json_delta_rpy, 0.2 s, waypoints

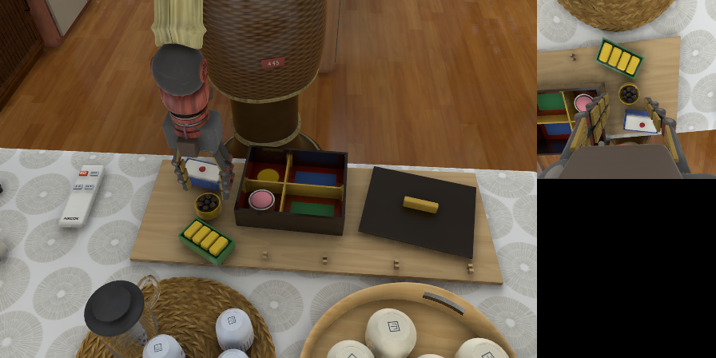R 574 -213 104, -1 0 -100, -35 -94 0, 71. Camera 1172 -175 792, -64 9 -76, 19 98 -4

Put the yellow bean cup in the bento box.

{"arm": {"position": {"x": -1.8, "y": -7.6, "z": -11.0}, "rotation": {"roll": -0.3, "pitch": -0.5, "yaw": 0.0}}}
